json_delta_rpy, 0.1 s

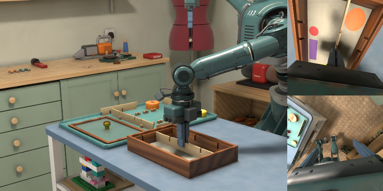R 356 -217 322, 0 0 -100, 0 -100 0, 110. L 400 588 39, 0 0 -100, -76 -65 0, 3. Base. Camera 413 1850 495, 8 -97 -24, -100 -7 -3

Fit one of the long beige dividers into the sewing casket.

{"left": {"position": {"x": 0.0, "y": 0.1, "z": -2.2}, "grip": 0.00}}
